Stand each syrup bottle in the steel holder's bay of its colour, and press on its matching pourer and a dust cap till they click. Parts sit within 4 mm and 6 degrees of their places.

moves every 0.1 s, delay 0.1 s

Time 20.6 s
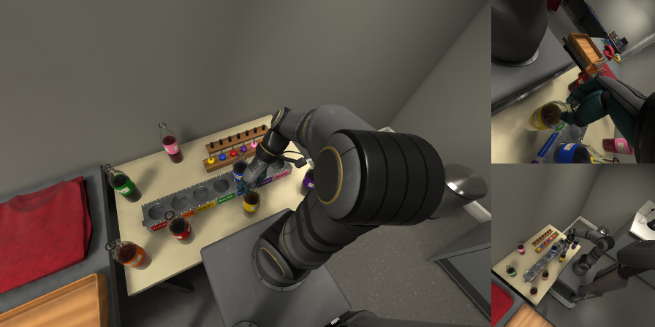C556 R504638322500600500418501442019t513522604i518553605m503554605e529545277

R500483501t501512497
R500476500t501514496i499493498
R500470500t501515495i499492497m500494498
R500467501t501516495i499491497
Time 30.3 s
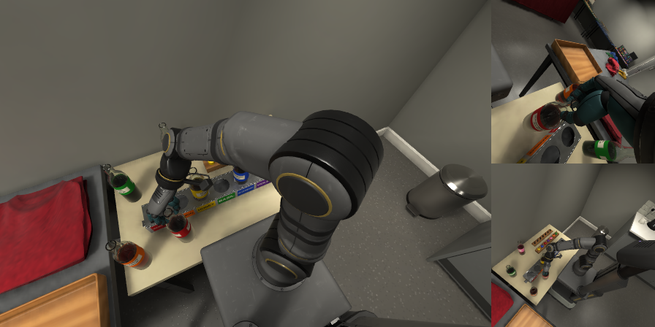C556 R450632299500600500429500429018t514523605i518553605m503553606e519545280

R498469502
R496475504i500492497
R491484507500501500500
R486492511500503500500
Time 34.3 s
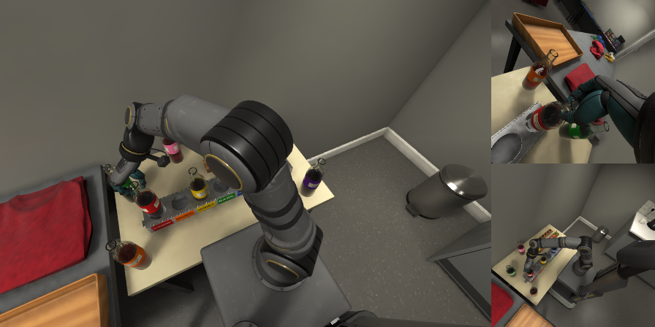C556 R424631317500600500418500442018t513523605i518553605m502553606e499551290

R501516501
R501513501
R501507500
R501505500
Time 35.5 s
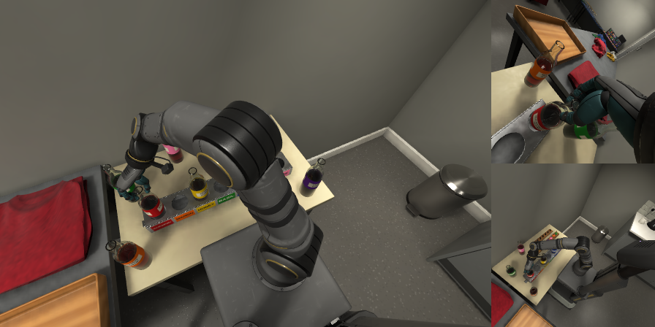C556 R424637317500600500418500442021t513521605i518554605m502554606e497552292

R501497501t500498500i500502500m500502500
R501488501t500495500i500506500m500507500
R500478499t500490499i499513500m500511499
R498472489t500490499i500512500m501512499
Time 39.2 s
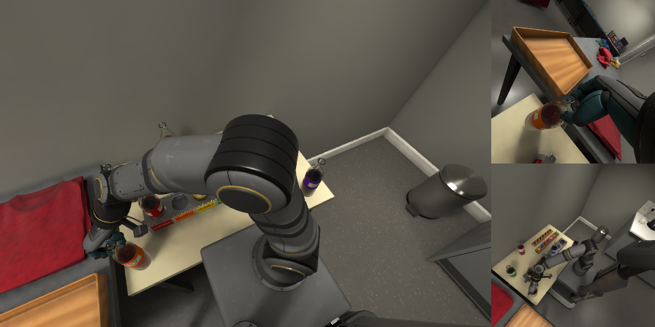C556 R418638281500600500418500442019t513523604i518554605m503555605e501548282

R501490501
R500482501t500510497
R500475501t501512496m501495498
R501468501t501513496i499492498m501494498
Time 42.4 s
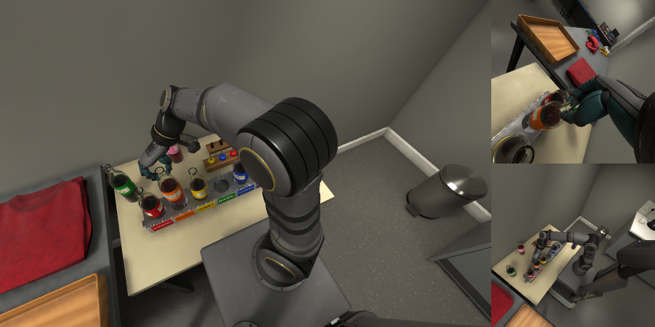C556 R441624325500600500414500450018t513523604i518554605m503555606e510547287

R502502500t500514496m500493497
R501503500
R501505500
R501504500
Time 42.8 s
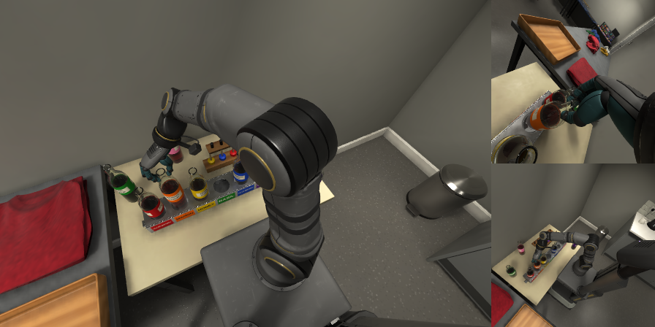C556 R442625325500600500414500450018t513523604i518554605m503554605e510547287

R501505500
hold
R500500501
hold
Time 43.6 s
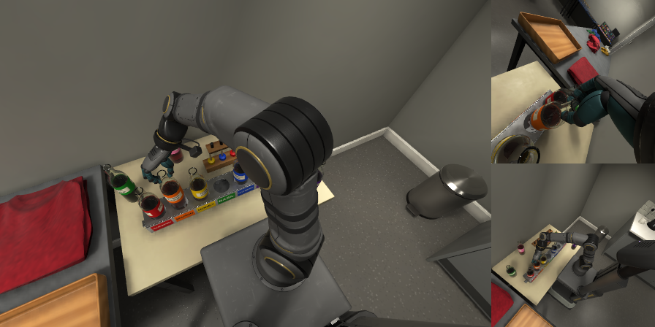C556 R442629325500600500414500450018t512523604i517553605m503554605e509547288

R500518501e490503502
R500517501
R500513500
R501508500
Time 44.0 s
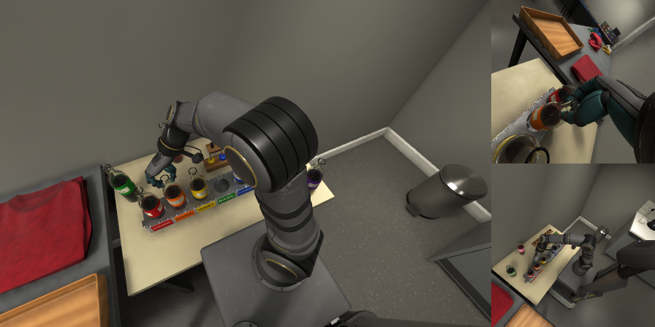C556 R442635325500600500414500449018t512523604i517553605m503554605e505548289

R501504500
R501501501
R501500501
hold
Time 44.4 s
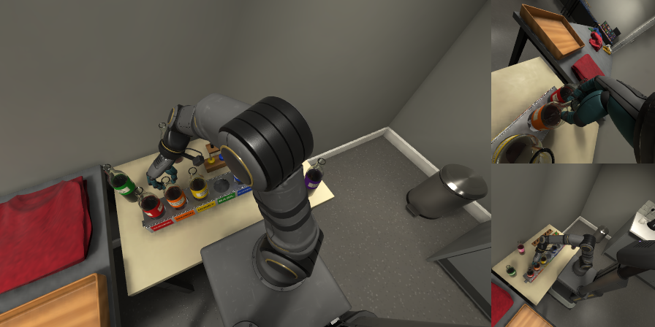C556 R442637325500600500414500449018t512523604i518553605m503554605e505549290

hold
Rt500508498i500496499m500497499
Rt500501500i500499500m500500501
Rt500499500i500501500m500501500
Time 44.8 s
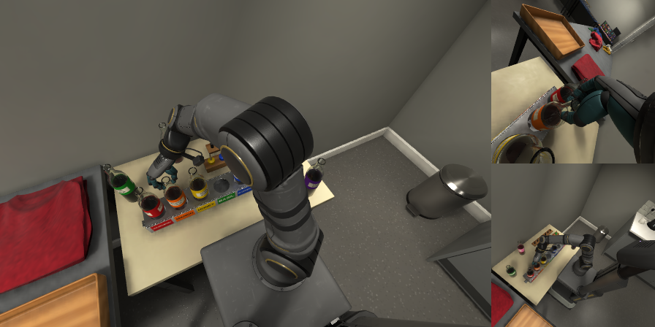C556 R442637325500600500414500450019t512522604i518554605m503555606e505549290

Rt500498500i500502500m500502500
R500499501t500498500i500502500
R500497501t500498500i500503500m500503500
R501487501t500492500i500509500m500509500
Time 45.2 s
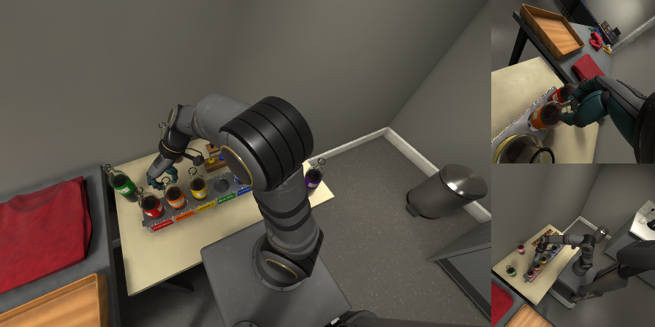C556 R442636325500600500414500450024t512520604i518557605m503556606e505549290

R499477501t500490500i500514500m501512500
R488471504500501500500i500510500
R473472507i500504500
R455479512500502500500
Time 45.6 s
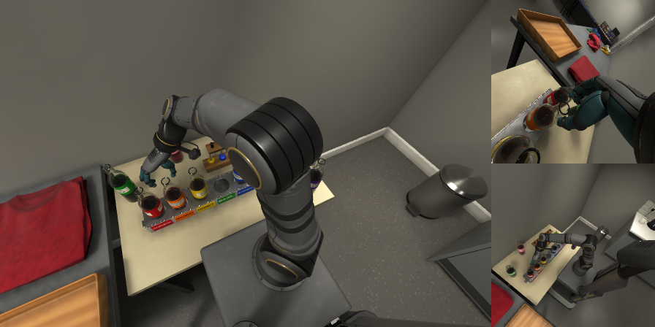C556 R438628326500600500413500450045t512511605i518569605m503568606e505548289

R444485515500503500500
R438490516500504500500
R437491516500504500500
R437491516500504501500
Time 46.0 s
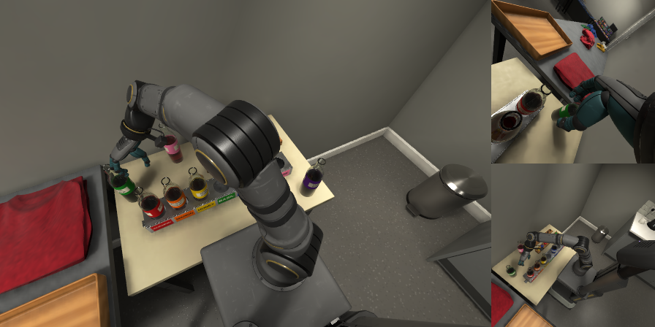C556 R420623331501600500412501453046t512510604i518568605m503569606e496552293

R440491515500503501500
R447495513500503501500
R457501512
R473510508
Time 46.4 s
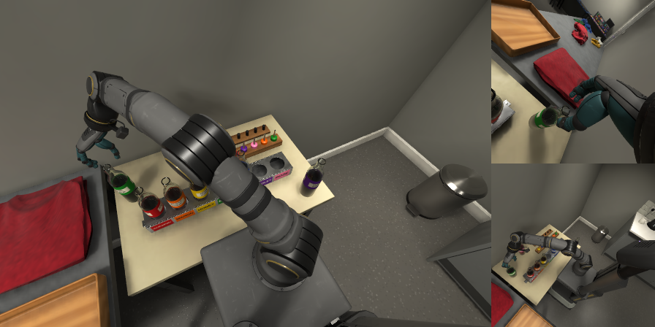C556 R397621336501600500410501457046t512510604i518568605m503569606e479567301

R487515505501501501500
R497512501
hold
R500501500500500501500
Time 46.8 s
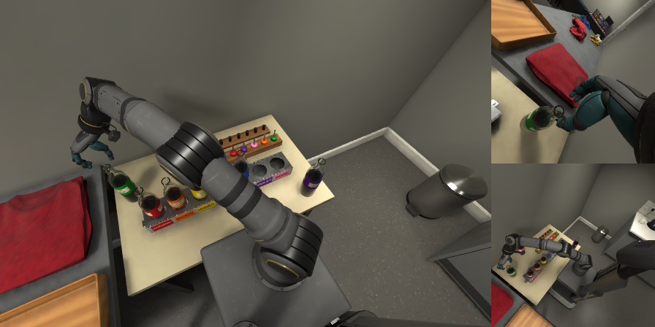C556 R394625337501600500410501457046t512510604i518568605m503569606e477571302

hold
R501499501
hold
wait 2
R501499501
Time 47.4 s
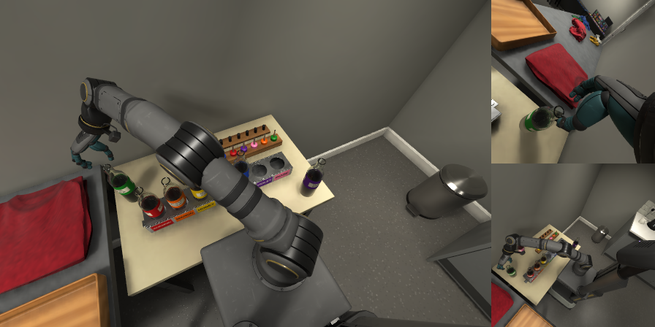C556 R394625337500600500410500457046t512510604i518568605m503569606e477570302

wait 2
R501509500t500506500i500495500m500495500e497501497
R501518500
R501526500t500506500i500495500m500494500
R501526501t500505500i500495500m500494500
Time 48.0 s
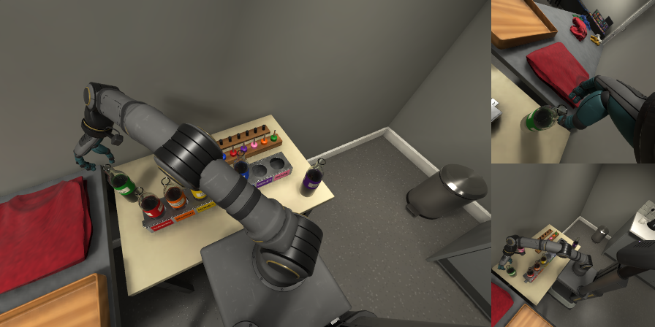C556 R394631337500600500410500457036t512515605i518564605m504564606e476571302

R501522501t500504500i500495500m500494500
R501516501t500504500i500495500m500494500
R501510501t500504500i500495500m500494500
R501505500t500504500i500495500m500494500
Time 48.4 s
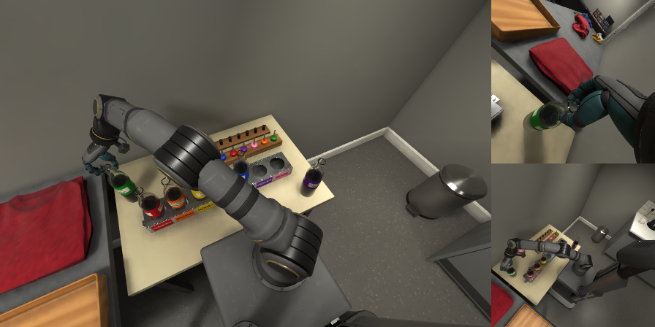C556 R394637337500600500410500457026t513520605i518558605m504557606e475573303

Rt500505500i500495500m500494500
R501500500t500499500i500495500m500499500
Rt501505499i500498499m500498499
Rt501512497i500495498m500496498
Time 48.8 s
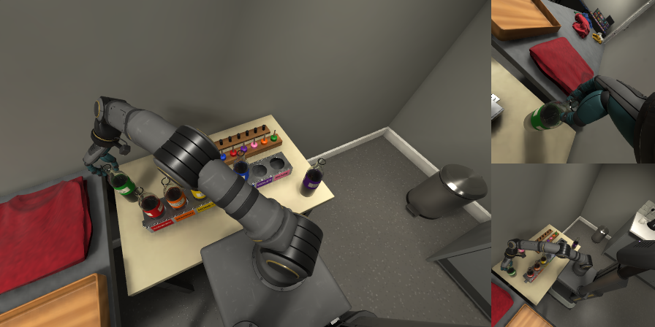C556 R394638337500600500410500457021t512520605i518554606m503554606e475573303

Rt502518495i499492497m500494498
Ri499491497m500494497
Rt502517495i499490497m500493497
hold
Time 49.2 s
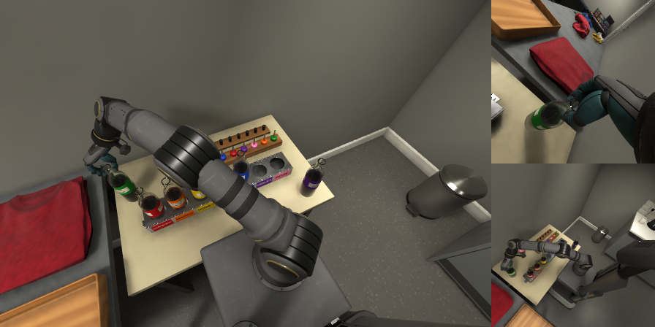C556 R394638337500600500410500457019t513523604i517554605m503553605e475573303

hold
R501499501
R501495501
R501490500
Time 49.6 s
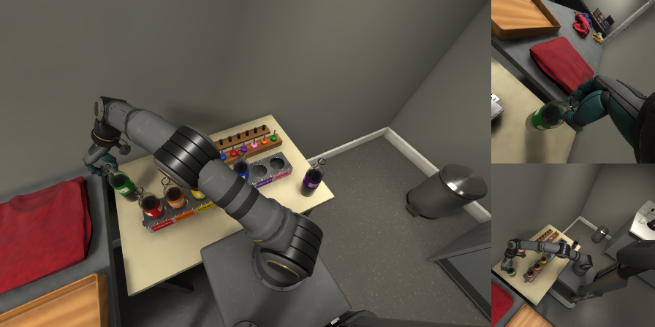C556 R394638337500600500410500457018t513523604i517554605m503553605e475573303

R501482500
R501475500
R501469501
R501466501t500516495i500489497m501494498
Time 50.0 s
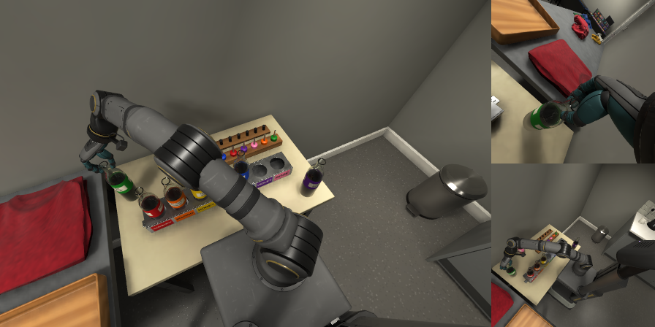C556 R394631337500600500410500457018t513523604i517555605m503553605e476571302

R503468501
R507474502
R513483504
R519491507
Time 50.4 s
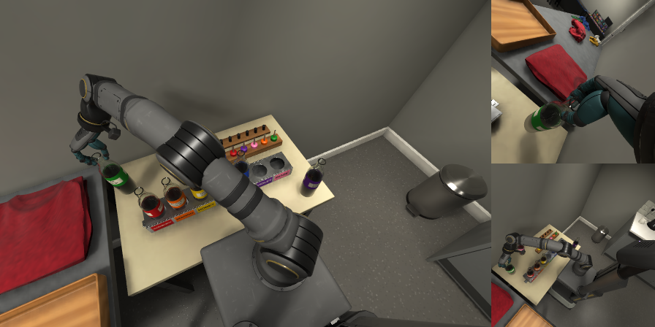C556 R395622337500600500410500457018t512523604i518554605m503553606e477570302

R528496510
R536498513
R546498517e521481496
R552498519
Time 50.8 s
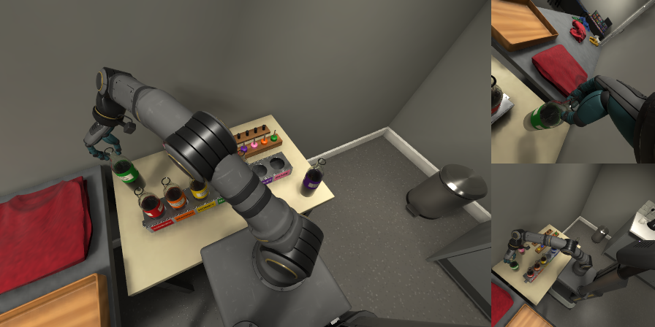C556 R407621342500600500410500457018t512523604i518554605m503553606e484563301

R558498521
R561498521
R563498521
R563498520
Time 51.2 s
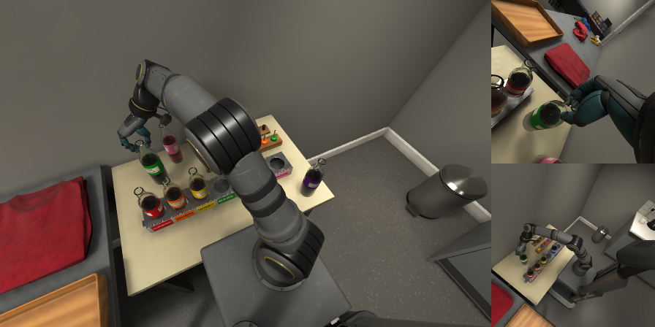C556 R428621349499600500410500457018t512523604i518554605m503553606e494556301

R563498518
R563498514
R561498506
R559498499
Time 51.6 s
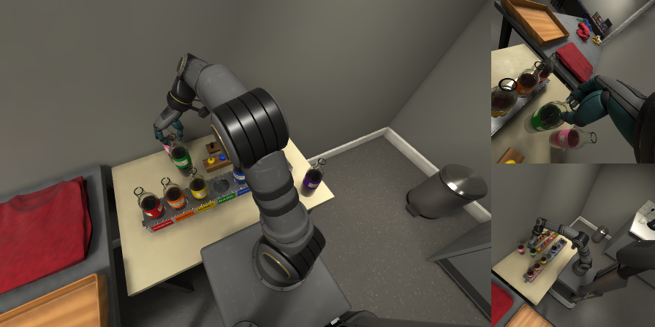C556 R450621355499600501409500457018t512523604i518554605m503553606e503552300

R555498490
R550498485
R543498480
R535498478
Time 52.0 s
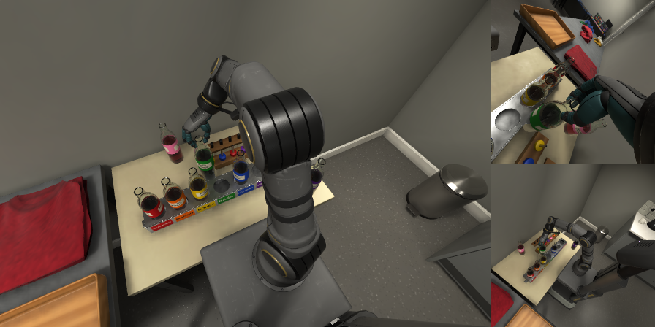C556 R467621351499600501409500458018t512523604i518554605m503553606e509549295

R526498479
R518499483
R511503488
R506506492
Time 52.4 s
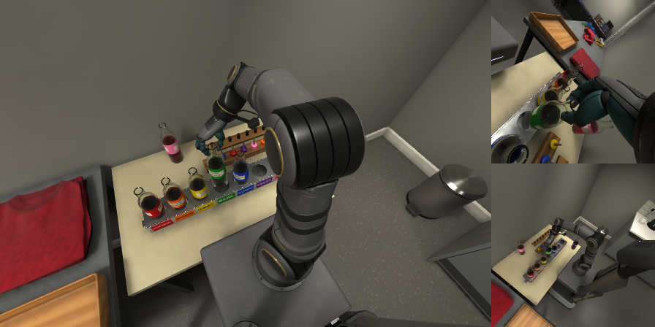C556 R476622343500600501410500457018t512523604i518554605m503553606e518546287

R503505496
Rt502516495
hold
hold
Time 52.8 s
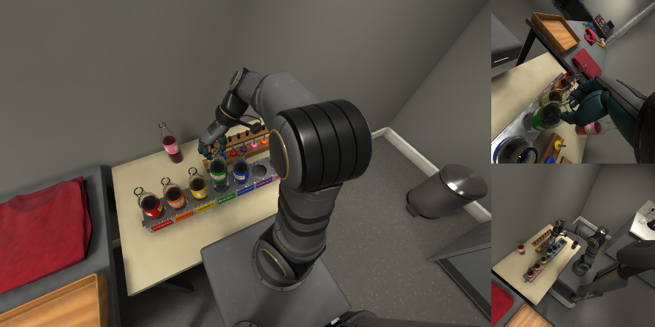C556 R477623342500600500410500457018t512523604i518554605m503553606e518546287

hold
hold
R499499500
hold
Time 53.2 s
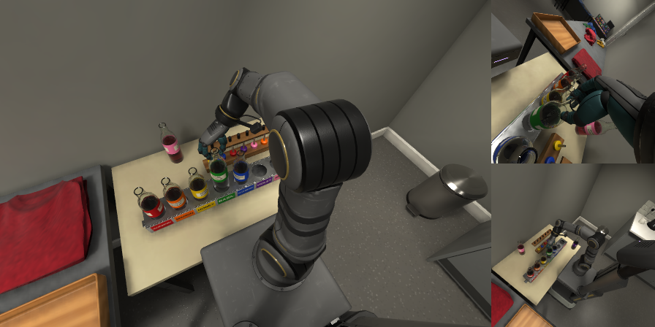C556 R477623342500600500410500457018t512523604i518554605m503553606e518546287

hold
hold
hold
R500500500
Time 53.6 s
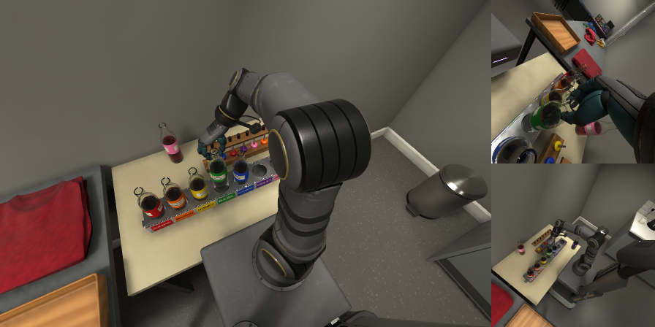C556 R476624342500600500410500457018t512523604i518554605m503553606e518546287

R500501500
R500502500
R501502500
R501504500
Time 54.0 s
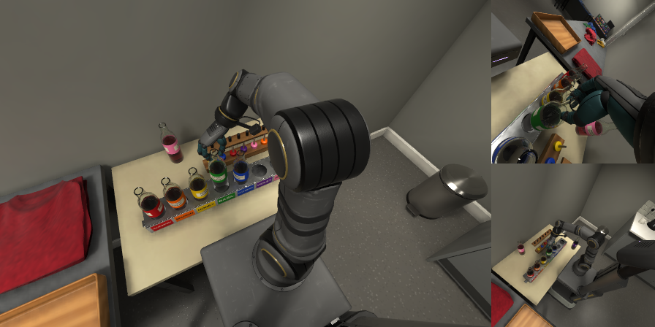C556 R476625342500600500410500457018t512523604i518554605m503553606e518546287

R501505500
R500505500
R500504500
hold
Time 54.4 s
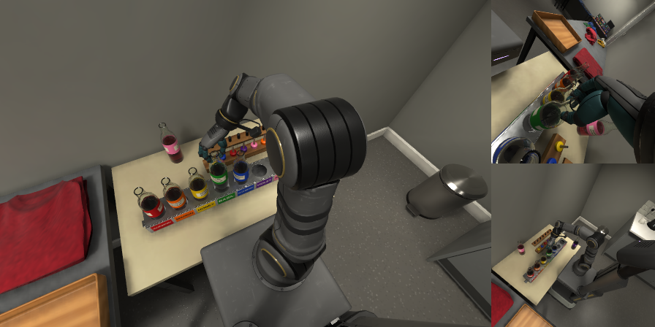C556 R476627342500600500410500457018t512523604i518554605m503553606e517546288

hold
hold
R501504500
R501510500
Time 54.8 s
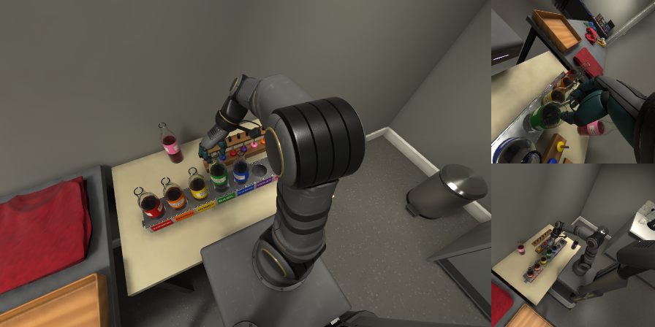C556 R476627342500600500410500457018t512523604i518554605m503553606e517546288

R501516501
R500518501
R500516501
R500513500
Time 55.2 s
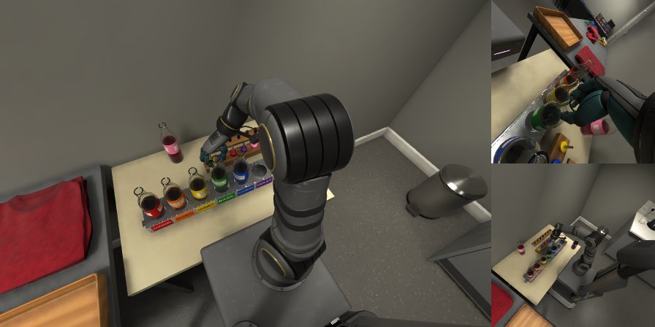C556 R476634342500600500410500457018t512523604i518554605m503553606e515547291

R501508500
R501505500
hold
hold
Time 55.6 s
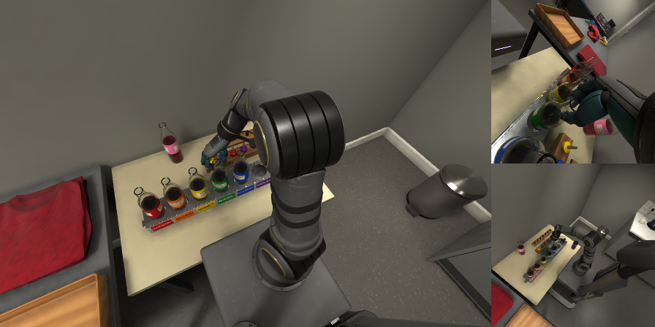C556 R476637342500600500410500457018t512523604i518554605m503553606e514547292

R500501501t502512497i499491497m500495498
R500500501t501504499i500497499m500498499
Rt500499500i500501500m500501500
Rt500499500i500502500m500502500
